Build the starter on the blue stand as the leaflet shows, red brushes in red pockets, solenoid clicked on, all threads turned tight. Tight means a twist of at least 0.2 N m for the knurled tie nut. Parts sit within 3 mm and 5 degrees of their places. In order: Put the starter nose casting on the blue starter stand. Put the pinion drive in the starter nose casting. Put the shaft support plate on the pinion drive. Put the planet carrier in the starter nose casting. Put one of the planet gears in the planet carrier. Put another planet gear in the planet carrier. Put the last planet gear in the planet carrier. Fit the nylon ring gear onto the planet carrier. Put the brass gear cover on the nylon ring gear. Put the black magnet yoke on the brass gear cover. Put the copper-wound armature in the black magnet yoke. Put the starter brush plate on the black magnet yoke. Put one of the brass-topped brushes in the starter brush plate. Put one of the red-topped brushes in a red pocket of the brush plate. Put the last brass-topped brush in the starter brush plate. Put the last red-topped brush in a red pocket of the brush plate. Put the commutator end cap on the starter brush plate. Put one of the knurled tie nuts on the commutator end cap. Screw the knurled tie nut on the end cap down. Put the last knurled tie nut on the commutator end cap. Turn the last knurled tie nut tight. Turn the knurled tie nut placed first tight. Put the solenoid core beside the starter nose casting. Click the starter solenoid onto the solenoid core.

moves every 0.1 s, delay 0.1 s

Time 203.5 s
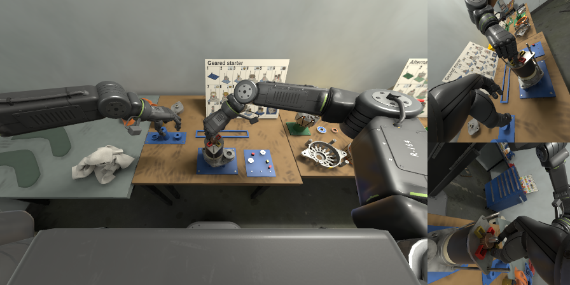C556 R495606330472594520427493432003t511529604i513551606m505538553r491535547l482535543e585554303 L458599331500600500417501444039t513486604i520435605m505434605r492466556l482467550e379539276 E500556

R500487499t501495500m500499504r500499505l500498504
R502478499500501501500t501499500m500499506l500499503e502488500
R507472501500503500500m500501503r500500502l500500502
R515473503501507500500t500501500i500499500m500501503r500500502l501500501
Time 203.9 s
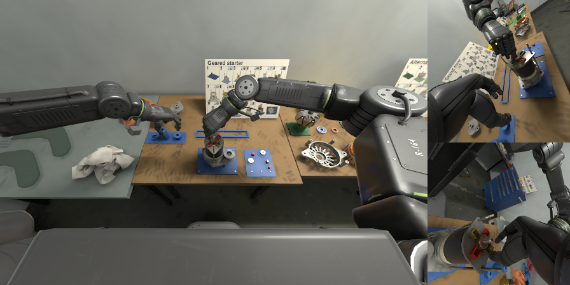C556 R495601330472594520427492433009t513524604i513555606m505537559r491534552l482533547e586552302 L458599331501600500417501444039t513486604i520435605m505434605r492466556l482467550e379539276 E500556

R523488505500513500500m500500502l501500501
R530505506500518500500r500500502l500500501
R534516508500521499500r500500502l500500501
R535520508500522499500m500500501l500500501e527499480
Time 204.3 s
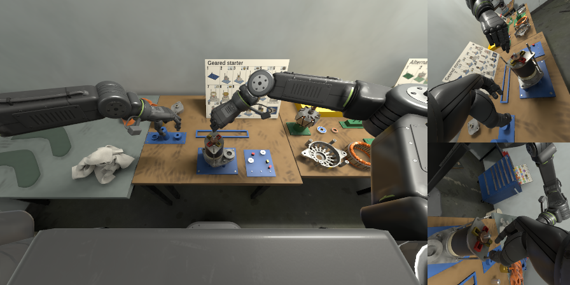C556 R503598332476594525416493446009t513524604i513554606m505537561r492534553l482533548e593548299 L458599331501600500417501444039t513486604i520435605m505434605r492466556l482467550e379539276 E500556

R534520508500522499500r500500502l500500501
R533520507500522499500m500500501l500500501
R534520506500522498500l500500501
R534521504500522498500
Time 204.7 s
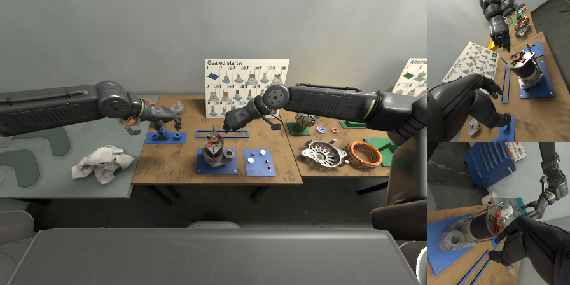C556 R515605335485594530405494470009t513524604i513554606m505537562r492534555l482533549e602548291 L458598331501600500417501444039t513486604i520435605m505434605r492466556l482467550e379539276 E500556

R534521501500522499500
R534522498500523499500e517496481
R534522495500523499500e516496480
R533521492501522499500e516500479 Le500500501
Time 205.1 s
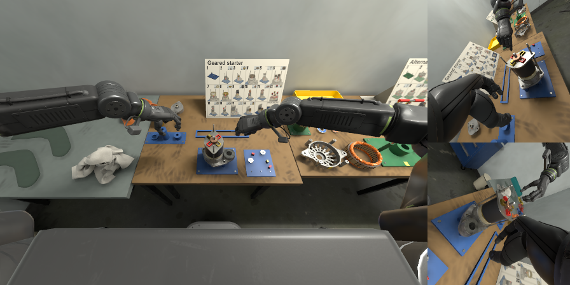C556 R528613336495594532400496498008t513524604i513554606m505537562r492534556l482533550e608548284 L458599331500600500417501444039t513486604i520435605m505434605r492466556l482467550e378539276 E500556

R532521489500522499500
R531521487500522498500
R530522484500522498500
R529522482500523498500
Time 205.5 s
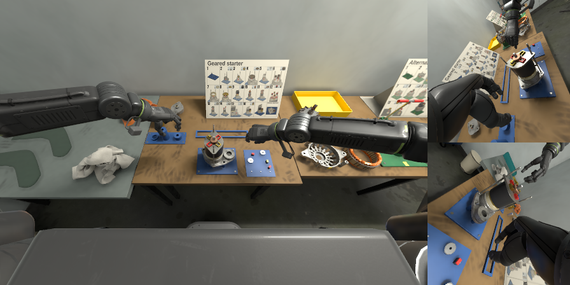C556 R539622332506594532403497525008t513524604i513554606m505537562r492534556l482533550e614550275 L458599331500600500417501444039t513486604i520435605m505434605r492466556l482467550e378539277 E500556

R529521480501523499500
R528520479501523499500
R528519478501522499500
R527520478500522499500
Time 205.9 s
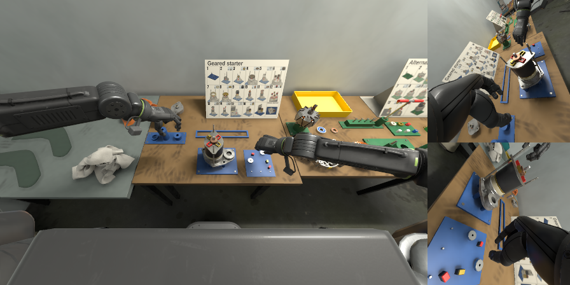C556 R550630325515594530414498551008t513524604i513554606m505537562r492534556l482533550e619556265 L458599331500600500417501444039t513486604i520435605m505434605r492466556l482467550e378539277 E500556

R526521478500522498500
R524522480500522498500
R519522485500516499500
R511520490
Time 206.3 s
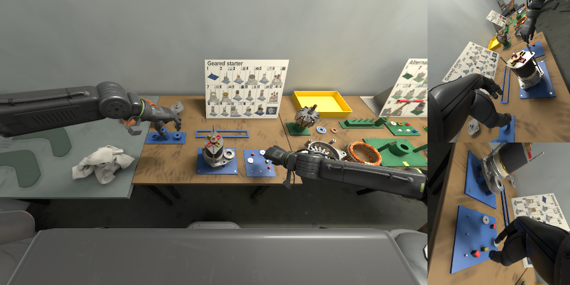C556 R559637318524594524430500572008t513524604i513554606m505537562r492534556l482533550e622560257 L458599331500600500417501444039t513486604i520435605m505434605r492466556l482467550e378539277 E500556

R505515495
R502509497
hold
hold
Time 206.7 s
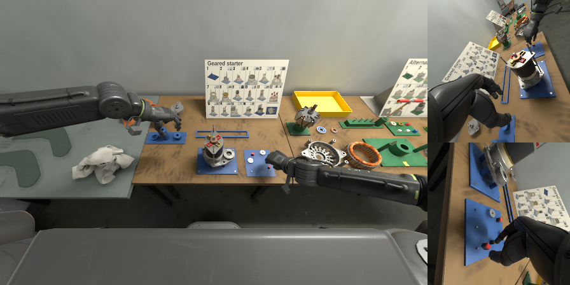C556 R562642316525594523433500575008t513524604i513554606m505537562r492534556l482533550e621562256 L458599331500600500417500444039t513486604i520435605m505434605r492466556l482467550e378539277 E500556

R499500499
hold
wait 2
R499503499500497500500
R498507499500494499500
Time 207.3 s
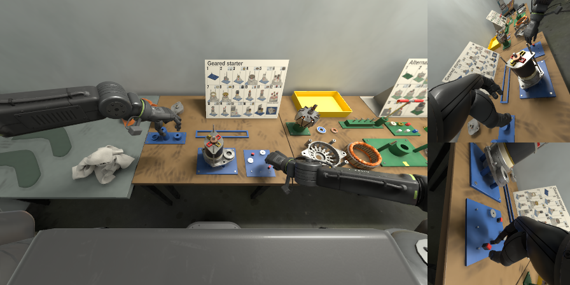C556 R561643316525594523433500574008t513524604i513554606m505537562r492534556l482533550e621562256 L458599331500600500417501444039t513486604i520435605m505434605r492466556l482467550e378539277 E500556

R498511499
R499511499500497500500
R500508499
hold
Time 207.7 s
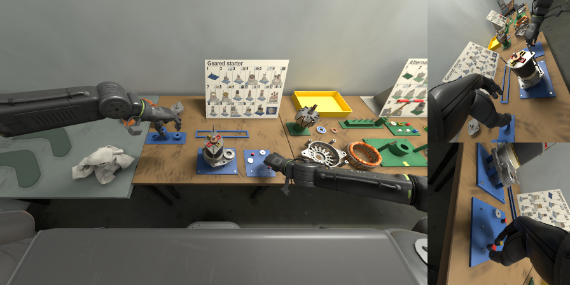C556 R561646316524594524429500571008t513524604i513554606m505537562r492534556l482533550e621564257 L458599331500600500417500444039t513486604i520435605m505434605r492466556l482467550e378539277 E500556

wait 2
R499500499t500502500i500496500
Rt500504500i500494500
R499500499t500504500i500494500
Rt500504500i501493500
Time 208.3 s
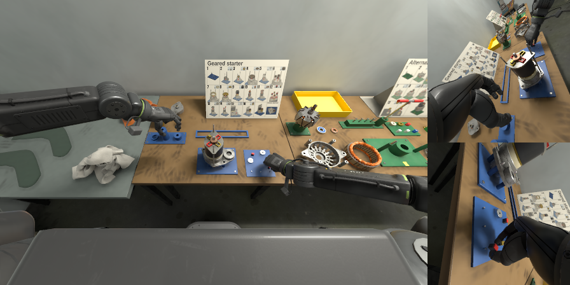C556 R561647316524594524429500571006t513526604i513551606m505537562r492534556l482533550e621564257 L458599331500600500417501444039t513486604i520435605m505434605r492466556l482467550e378539277 E500556

Rt500504500i501494499
Rt500501500i501496499
R500499499t500505498i501493497m500500499r500500499
R500497499t501511496i502489496m500500497r500500497l501500498
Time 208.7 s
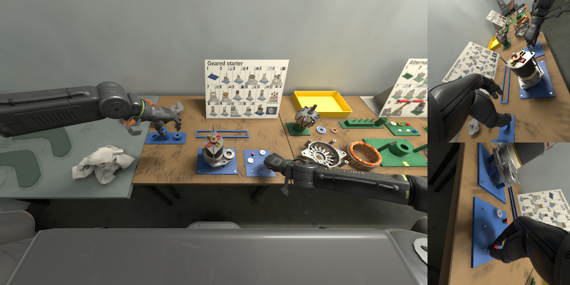C556 R561647316524594524429500571001t513528605i514546606m505537562r492534556l482533550e621564257 L458599331500600500417501444039t513486604i520435605m505434605r492466556l482467550e378539277 E500556

R500489499t502515495i502486495
R497480500i502487495m500500497
R489470502m500500497r500500498l501500498
R477463504i503486494r500500498
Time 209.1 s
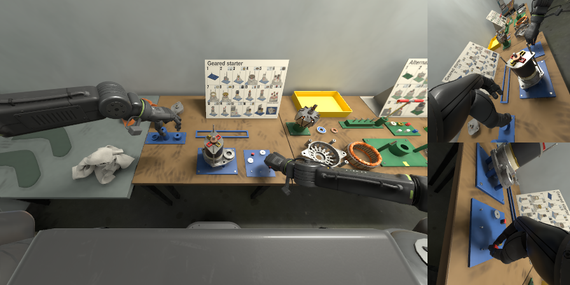C556 R560644316524594524429500571000t512529604i514546606m505537559r492534553l482533548e621563256 L458599331500600500417500444039t513486604i520435605m505434605r492466556l482467550e378539277 E500556

R466460507m500500497r500500498l500500498e493497522
R458461508e488498533
R454461509m500500498r500500498l500500498
R453462509t504513495m500500498r500500498
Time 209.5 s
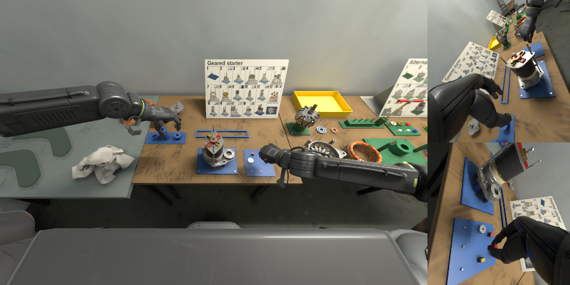C556 R550630319524594524429500571000t511529604i518545606m505537556r492534551l482533546e620561262 L458599331500600500417500444039t513486604i520435605m505434605r492466556l482467550e378539277 E500556

R453462509500501500500
R453462509
R453462509t506513496m500501498r500501499l500501499
R454462510e462490546
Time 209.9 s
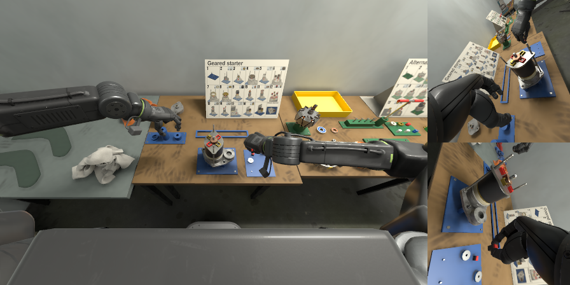C556 R534617322524594524430500571000t511530604i518545606m505537554r492533549l482533544e612561278 L458599331500600500417500444039t513486604i520435605m505434605r492466556l482467550e378539277 E500556

R454462510e460480545
R453461509t506513496i498486494r500501499l500501499e457465544
R453461509e454453541
R455465508e451446533
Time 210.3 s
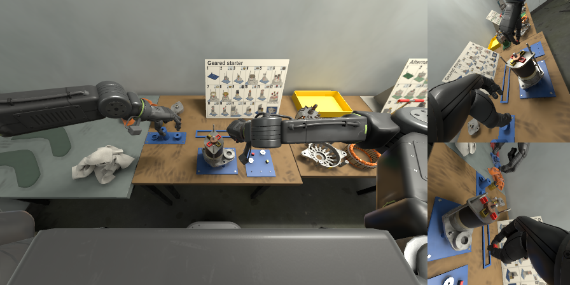C556 R517604326525594524430500571000t512529604i517545606m505538552r492534548l482534543e598555294 L458599331500600500417500444039t513486604i520435605m505434605r492466556l482467550e379539276 E500556

R462482507t505514495i501487495r499501499e456457524
R471500505e466474516
R484513503t500514495i502488495e478488509
R494516501e486498505
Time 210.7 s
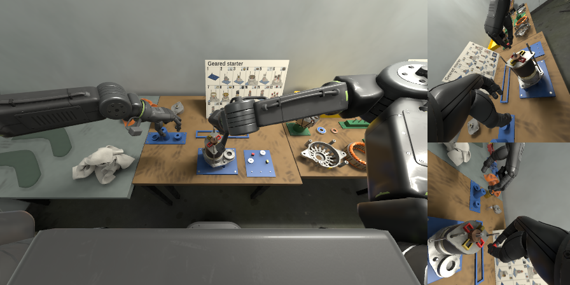C556 R503597329525594524430501571000t518530604i514546606m505538552r491536547l482535543e583540304 L458599331500600500417501444039t513486604i520435605m505434605r492466556l482467550e379539277 E500556

R500513500t498512496
R501508499
hold
Rt498512496i503486495
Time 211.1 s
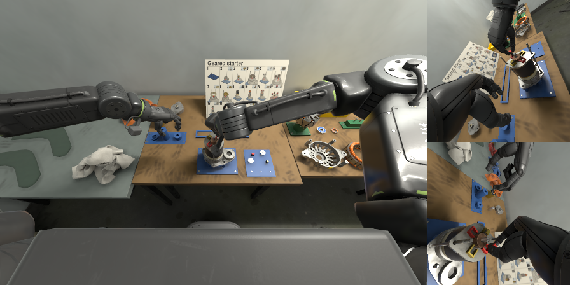C556 R501602330525594524430500571000t518530604i514546606m505538552r491536547l482535543e580539305 L458599331500600500417501444039t513486604i520435605m505434605r492466556l482467550e379539276 E500556

hold
hold
Rt499512496i500485494
R501500499500501500500
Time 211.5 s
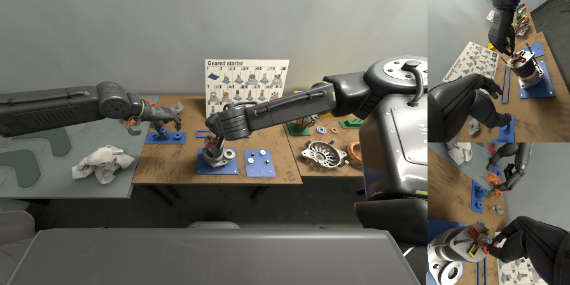C556 R501602330524594524430500571000t515530604i517546606m505538552r491536547l482535543e580539305 L458599331501600500417501444039t513486604i520435605m505434605r492466556l482467550e379539276 E500556

hold
hold
Rt503512496
R501499498501500500500
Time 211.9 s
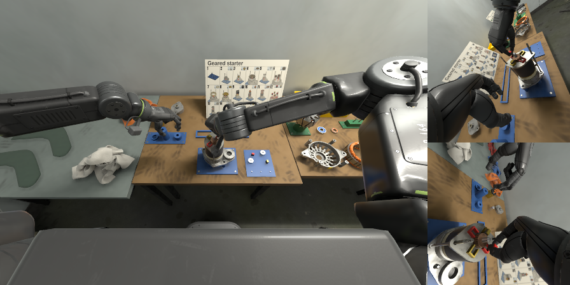C556 R501602330525594524430500572000t513530604i516546606m505538552r491536547l482535543e580539305 L458599331501600500417501444039t513486604i520435605m505434605r492466556l482467550e379539276 E500556

R501499498504500502500
R501499498508501504500
R501500498510502505500e499501500
R501500498510502505500e497497500
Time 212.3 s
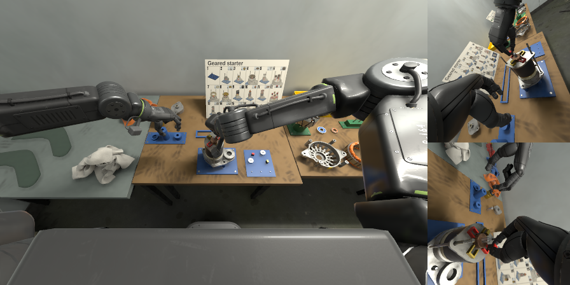C556 R501602330523593527431496572000t514530604i516546606m505538552r491536547l482535543e581540305 L458599331501600500417501444039t513486604i520435605m505434605r492466556l482467550e379539276 E500556

R500499498507502504500
R500499498504501502500
R501499499
hold
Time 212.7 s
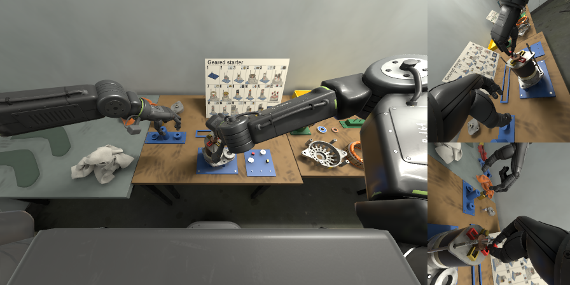C556 R501601330519591536433486573000t514530604i516546606m505538552r491536547l482535543e580539305 L458598331501600500417501444039t513486604i520435605m505434605r492466556l482467550e379539276 E500556

hold
hold
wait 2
R501500499501501500500e497497501
R501500499502502499500t503513496e494492503
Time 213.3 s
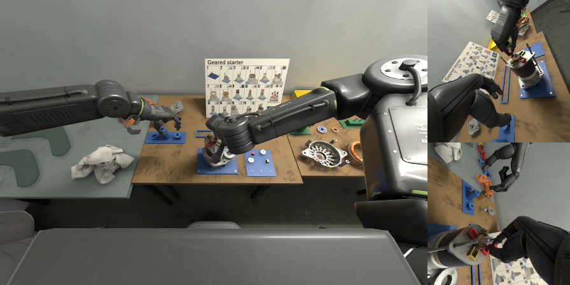C556 R501601330520591536433486573000t514530604i516546606m505538552r491536547l482535543e580539305 L458598331501600500417501444039t513486604i520435605m505434605r492466556l482467550e379539276 E500556

R501501499e492492502
R500503499e493495502
R500505499e495500501
R501505499e496499501
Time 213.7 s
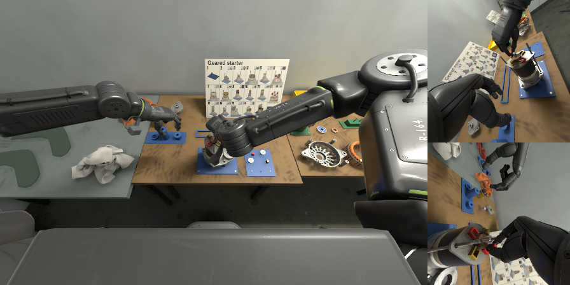C556 R501602330521590537434485574000t515530604i516546606m505538552r491536547l482535543e578537306 L458599331501600500417501444039t513486604i520435605m505434605r492466556l482467550e379539276 E500556

R501507499
R501506499
R501506499
R501505499
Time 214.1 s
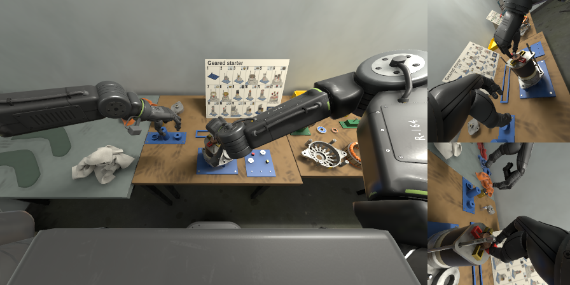C556 R501605330521590537434485574000t515530604i516546606m505538552r491536547l482535543e577538306 L458599331501600500417501444039t513486604i520435605m505434605r492466556l482467550e379539276 E500556

hold
hold
hold
R501501499t503508497i500490496
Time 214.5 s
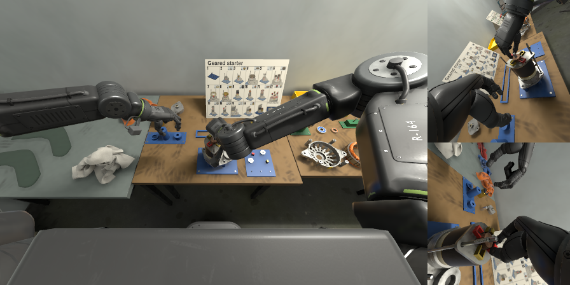C556 R501605330521590537434485574000t514530604i516546606m505538552r491536547l482535543e577539307 L458599331501600500417501444039t513486604i520435605m505434605r492466556l482467550e379539277 E500556

R501500499t501502499i500498499
Rt500499500i500501500
Rt500498500i501501500
Rt500498500i500501500
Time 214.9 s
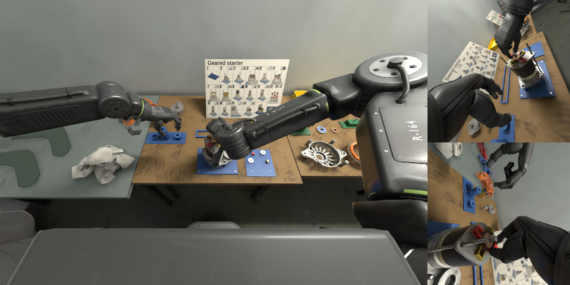C556 R501605330521590537434485574001t514529604i515548606m505538552r491536547l482535543e577538307 L458599331501600500417501444039t513486604i520435605m505434605r492466556l482467550e379539276 E500556

Rt500497500i500502499
R501499499t500493500i499508499m500499502r500500501l500500501
R501497499t499493500i498507499m500499505r501497503l500499504
R501489499i498504500r500499505
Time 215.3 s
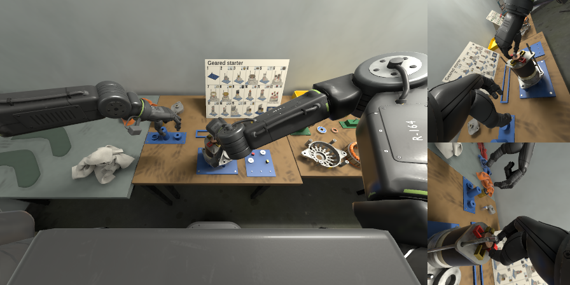C556 R501605330521590537434485574008t514524604i515552606m505537553r491536548l482535543e577538306 L458599331501600500417501444039t513486604i520435605m505434605r492466556l482467550e379539276 E500556

R502480499t499500500m500500505r500499503
R507474499499498500500t500503500i499499500m500500505r500500502l501498503
R515475498497496500500r500500502l501499503e524479486
R526491497494491501500m500499503e538487479
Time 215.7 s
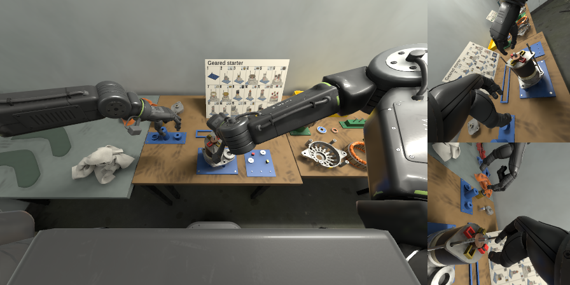C556 R503599330521591537433486573010t513523604i513554606m506537560r492534552l482533548e579535305 L458599331501600500417501444039t513486604i520435605m505434605r492466556l482467550e379539276 E500556

R535510496491487501500m500500502r500500502
R540523496489484502500r500500502l500500501
R541528496488483502500
R541529496488483502500
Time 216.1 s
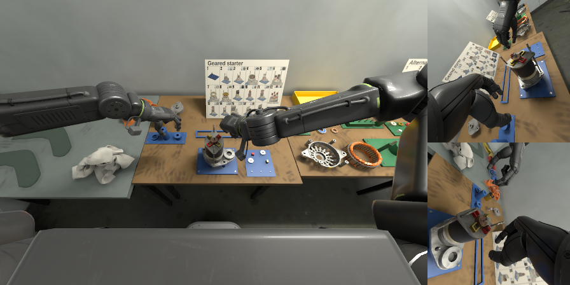C556 R514603329514595530422492562009t513524604i513554605m506537562r492534554l482533550e594533297 L458599331501600500417501444039t513486604i520435605m505434605r492466556l482467550e379539276 E500556

R541529496488483502500r500500501e532506470
R540528496488483502500e527505473
R540529496487483502500e518501480
R540528497488483502500e512499486
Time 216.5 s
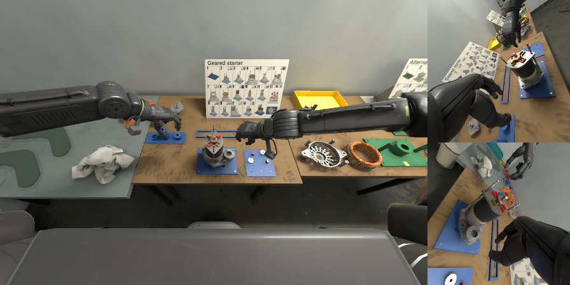C556 R528613327507598517411499545009t513524604i513554605m506537562r492534555l482533550e606536285 L458599331501600500417501444039t513486604i520435605m505434605r492466556l482467550e378539276 E500556

R540528499489484502500e511510488
R539528499489484502500e515528485
R538529497488483502500
R538529495488482502500
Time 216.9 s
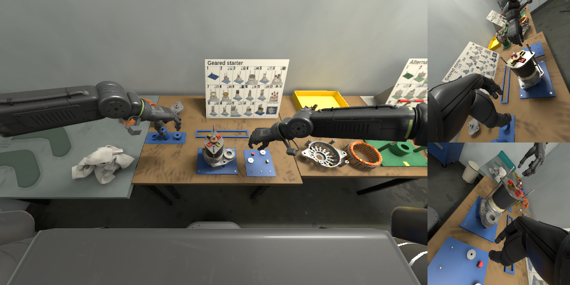C556 R542624326503600504404502527009t513524604i513554605m506537562r492534555l482533550e612539280 L458599331501600500417501444039t513486604i520435605m505434605r492466556l482467550e379539276 E500556

R538528495488482503500
R537529496489483503500
R533530496490484502500
R523527497493489501500
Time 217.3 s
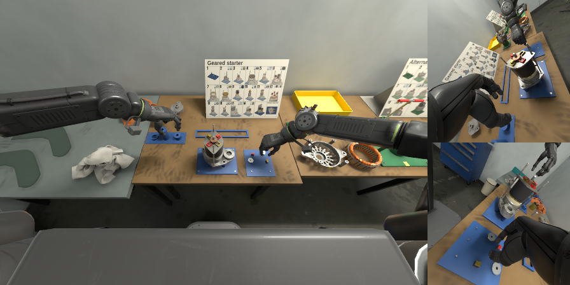C556 R556634324500599489400501506009t513524604i513554605m506537562r492534555l482533550e613551277 L458599331500600500417501444039t513486604i520435605m505434605r492466556l482467550e378539276 E500556

R513521498
R505513499
R502507498
R500503499
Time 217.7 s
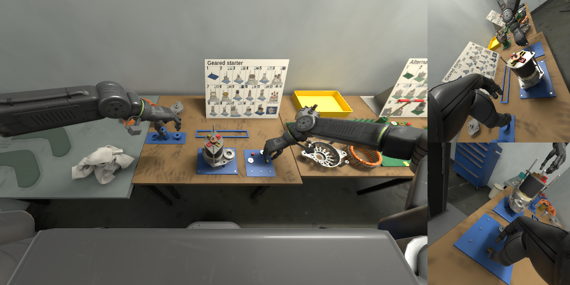C556 R560642324500599484400500499009t513524604i513554605m506537562r492534555l482533550e611557279 L458599331500600500417500444039t513486604i520435605m505434605r492466556l482467550e378539276 E500556

R500501499
hold
hold
R499504498500499500500
R498509498500498500500
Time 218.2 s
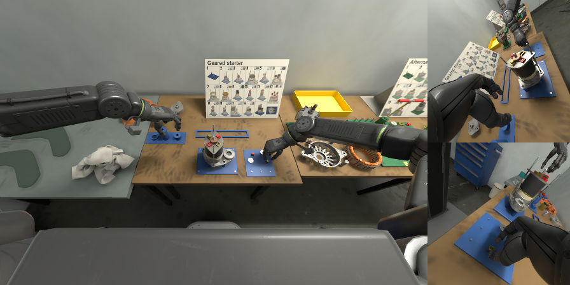C556 R561642324500599485400500499009t513524604i513554605m506537562r492534555l482533550e611557279 L458599331500600500417500444039t513486604i520435605m505434605r492466556l482467550e378539276 E500556

R498511498e494505507
R499510499e494504507
R500507499
R500503499500500500500
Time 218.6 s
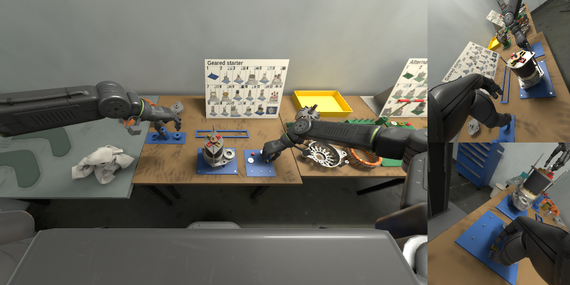C556 R560646323500599484400500497009t513524604i513554605m506537562r492534555l482533550e610559281 L458599331500600500417501444039t513486604i520435605m505434605r492466556l482467550e378539276 E500556

hold
hold
Rt500501500i500497500
R499500499t499504500i500495500
Ri500495500
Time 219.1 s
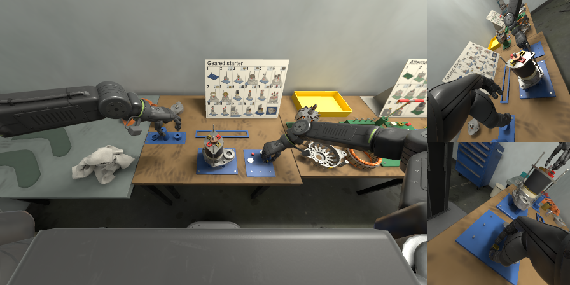C556 R560647323500599484400500497008t513525604i513553606m506537562r492534555l482533550e609559281 L458599331500600500417501444039t513486604i520435605m505434605r492466556l482467550e378539276 E500556

Rt500504500i501494500
Rt500504500i501494500
Ri500494500
R500498499t500502499i500496498
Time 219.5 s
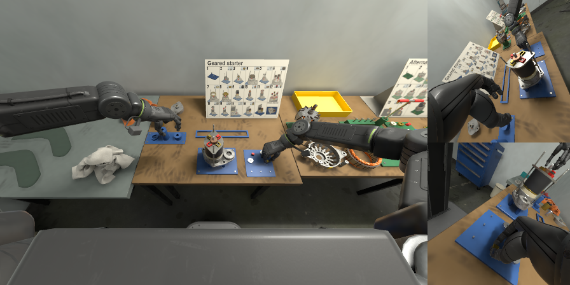C556 R560647323500599484400500497001t512528604i514548606m506537563r492534555l482533550e609559281 L458599331500600500417501444039t513486604i520435605m505434605r492466556l482467550e378539276 E500556

R500496499t501507497i501492496m500500498r500500499l500500499
R499488499t501513495i502488494m500500497r500500497l501500498
R497478499t502514495
R485466499500495500500t502513496m500500497l501501498
